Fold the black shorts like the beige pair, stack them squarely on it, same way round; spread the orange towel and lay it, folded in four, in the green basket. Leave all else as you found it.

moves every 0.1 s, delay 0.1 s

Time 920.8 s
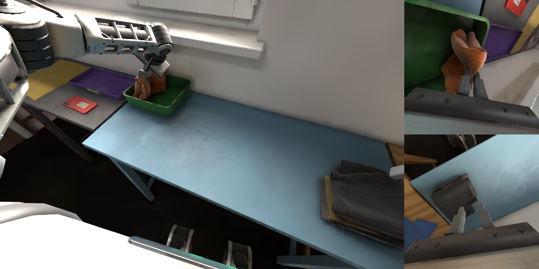C552 R589565274496598520418485555030e628527203 L444585394451573547430435529009e426523316 E514552

L514509494498499498500
L514510494498499498500
L514511494498500498500
L513512494498500497500
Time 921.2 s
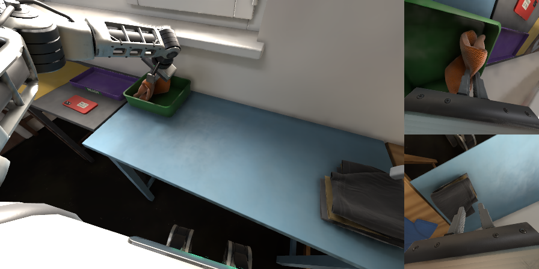C552 R589565274496598520418485555030e628527203 L450589392454576545427438530009e429525317 E514552

L513513495497499496500
L513513496497499495500
L508509497
L502504499499500498500
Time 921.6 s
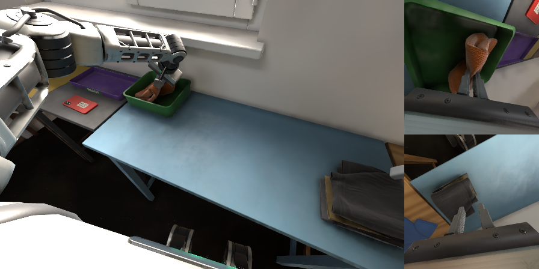C552 R589565274496598520418485555030e628527203 L456594390457580541424443532009e432528317 E514552

L500500500
hold
hold
L503501499499500499500
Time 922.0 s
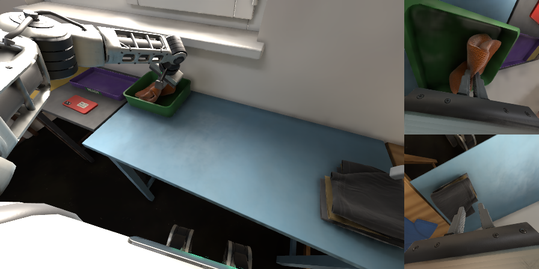C552 R589565274496598520418485555030e628527203 L456595389458581541423445532009e432529317 E514552

L506504498499500498500
L509506496498500497500
L510507496498500496500
L510509496497500495500
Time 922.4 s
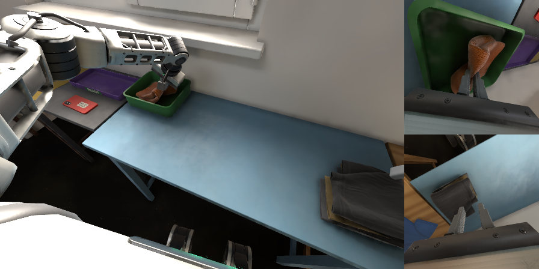C552 R589565274496598520418485555030e628527203 L459597388460583539422447533009e433529317 E514552

L509510496497500495500
L507511497497500495500
L506511498497499494500
L505512498496499494500
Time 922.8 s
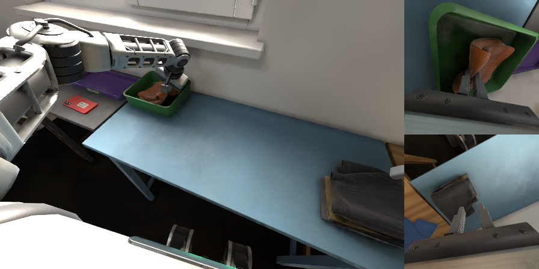C552 R589565274496598520418485555030e628527203 L462601387466587536418454534008e433531318 E514552

L503511498496500494500
L501510499497500495500
L500509500498500495500
L500508501498500495500
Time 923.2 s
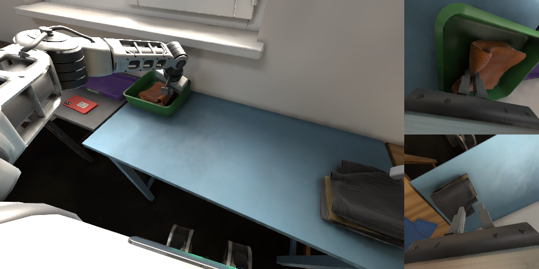C552 R589565274496598520418485555030e628527203 L464606386473591531415462536008e433535317 E514552

L499507501498500495500
L499506500498500497500
Le502497501
hold
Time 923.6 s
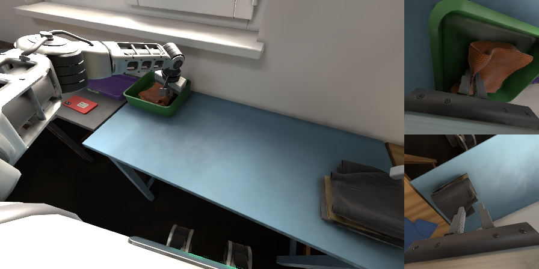C552 R589565274496598520418485555030e628527203 L463608387477593530413466536008e432536317 E514552

hold
hold
L500502499499500500526
hold
hold
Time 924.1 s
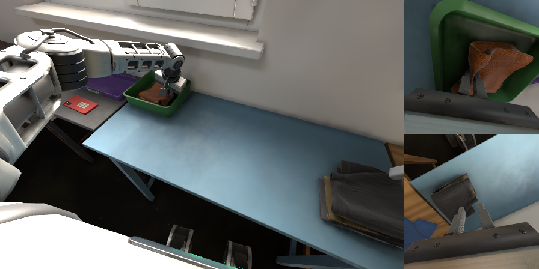C552 R589565274496598520418485555030e628527203 L463608387476593530413466536018e433535317 E514552

hold
hold
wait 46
L501500500500500498500
L502499499499500496500
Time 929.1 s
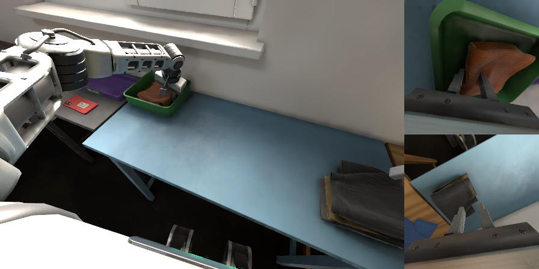C552 R589565274496598520418485555030e628527203 L463608387477593529413467537034e433535317 E514552

L503497498498500495500
L504496498497500495497
L505494499497500494490
L505492498497500493500
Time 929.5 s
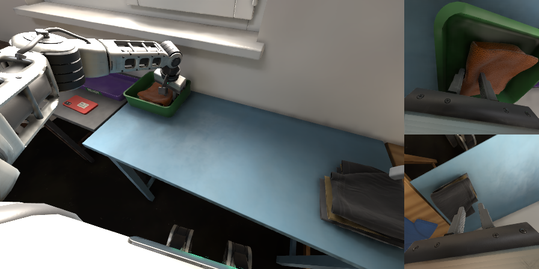C552 R589565274496598520418485555030e628527203 L465607386483595527411473537031e431535317 E514552

L504489498497500492509
L504487498497500493500
L502483498497500495500
L500478498498500497500
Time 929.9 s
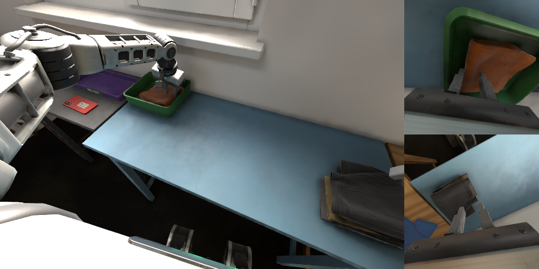C552 R589565274496598520418485555030e628527203 L467603385493597522409484538034e429534316 E514552

L498475497498499498500
L497475495498499498500
L495477494498500499500
L494479493497500500500
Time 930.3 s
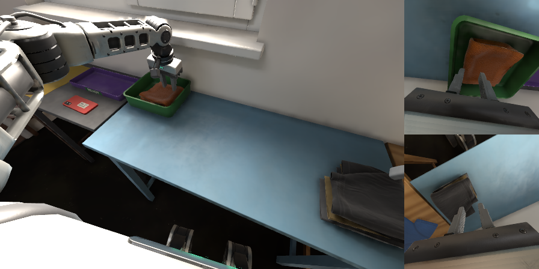C552 R589565274496598520418485555030e628527203 L466593384497598519408489538034e425530316 E514552

L492480492496500501500
L491482490496500501500
L490483489496500501500
L489485488496499501500
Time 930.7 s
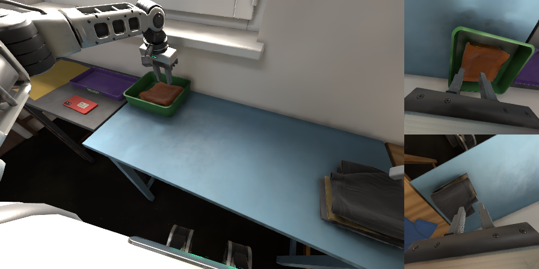C552 R589565274496598520418485555030e628527203 L463584380496599515408491539034e422526314 E514552

L489486488
L488488488497500500500e488492495
L489490488497500500500e489493495
L491491489497500501500e491495495
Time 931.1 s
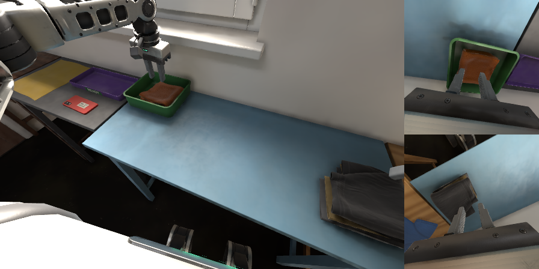C552 R589565274496598520418485555030e628527203 L458578375495599510408492539034e417523312 E514552

L493494492e494498497
Le497498498
hold
hold
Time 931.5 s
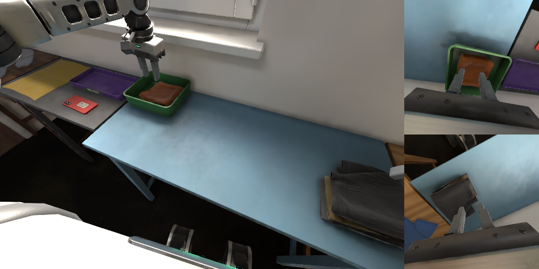C552 R589565274496598520418485555030e628527203 L455575372494600508408492539034e414521311 E514552

L493501501500503500540
L486501501501506500540
L481500502502508501540
L480500502502509501527
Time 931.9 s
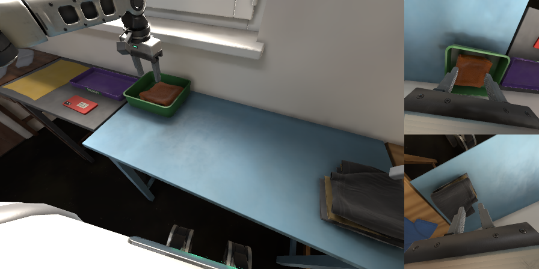C552 R589565274496598520418485555030e628527203 L452576372495600508410492543073e412521310 E514552

L478500502502510501500
L476500502502511501500
L475500502502512501500
L474500503502512501500
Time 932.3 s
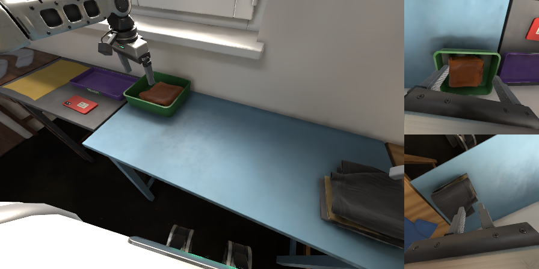C552 R589565274496598520418485555030e628527203 L443576373495599512417489555100e406522306 E514552

L472500503502513501500
L471500502502513501500
L471500502502513501500e486498488
L472500503502513501500
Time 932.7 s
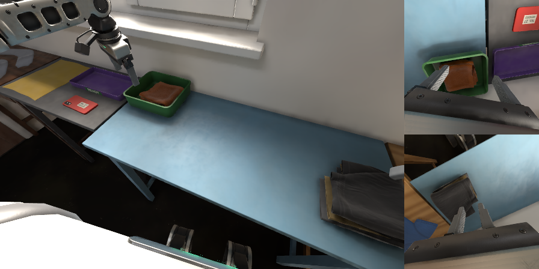C552 R589565274496598520418485555030e628527203 L431576374496599516429486569100e400523301 E514552

L473499503502513501500
L473500502503512501500
L474500502503512501500
L476500502502511501500
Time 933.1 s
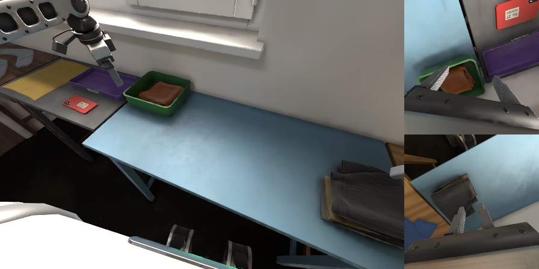C552 R589565274496598520418485555030e628527203 L418575375498598520446482582100e393524295 E514552

L478500502501510501500
L479500502502510501500
L481500502502509501500
L484500501501507501500
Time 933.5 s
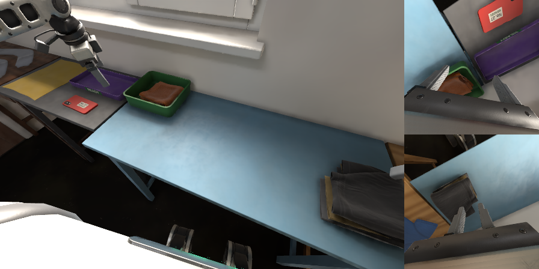C552 R589565274496598520418485555030e628527203 L409575376501597523459479589100e391524293 E514552

L491500501
L497500500500502500500
hold
hold
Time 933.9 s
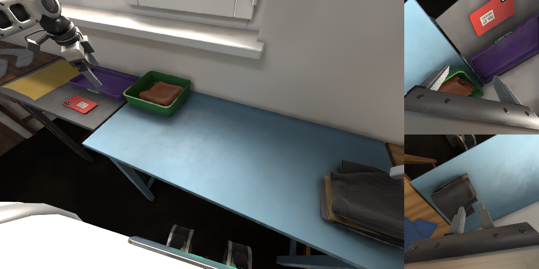C552 R589565274496598520418485555030e628527203 L405575376501597523464479591100e390525292 E514552

R501497500500500500540 L499498493500498500500
R501494500500500500540 L498495486500497500500
R501491499499500499540 L498492481499496499500
R502490499499500499536 L499492478498495499500
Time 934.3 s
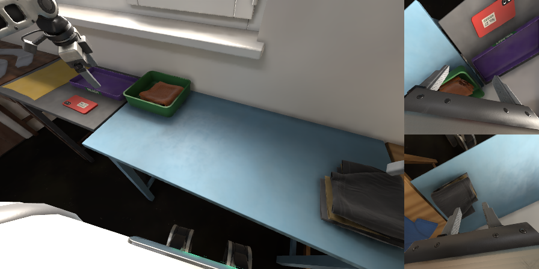C552 R590564274496598520418485555063e628527203 L405574373501597524463478590100e388525290 E514552

R503489500 L498492475498495499500
R502489500499500499500 L497491473498495499500
R502488500499500498500 L497490473498494499500
R502488500 L498491473498494499500
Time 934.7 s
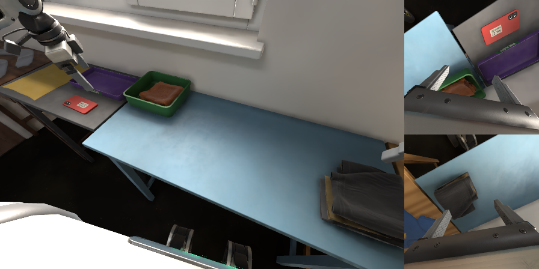C552 R590559274498598519418487555099e629526205 L404571363501598521456481588100e383525282 E514552

R502489499 L498491474498495499500
R502490499500500499500 L498492476498496499500
R502491500499500499500 L498493480498496499500
R502493500499500499500 L498494484499497500500
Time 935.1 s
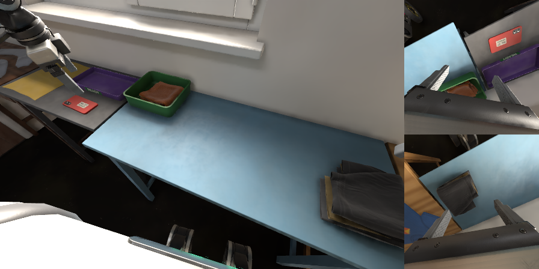C552 R591555274499598519418489555099e629525207 L403567352500598519449484584100e379526274 E514552

R501496500 L499497490499498500500
hold
hold
hold
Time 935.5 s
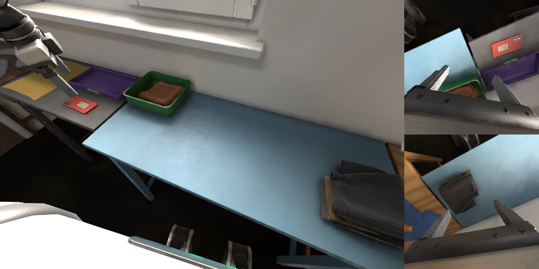C552 R592553274500598518417490556099e629524208 L403565347500598518446485583100e378526271 E514552

hold
hold
hold
hold
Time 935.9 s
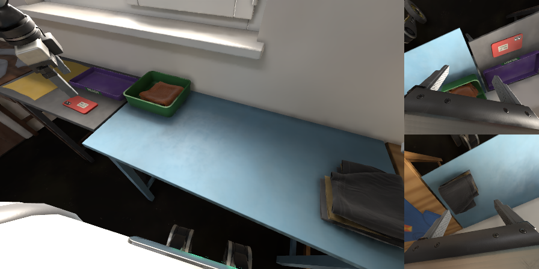C552 R592553274500598518417490556099e629524208 L403565347500598518446485583100e378526271 E514552

hold
hold
hold
hold
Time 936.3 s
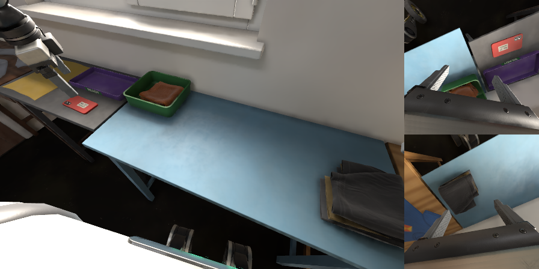C552 R592553274500598518417490556099e629524208 L403565347500598518446485583100e378526271 E514552

done
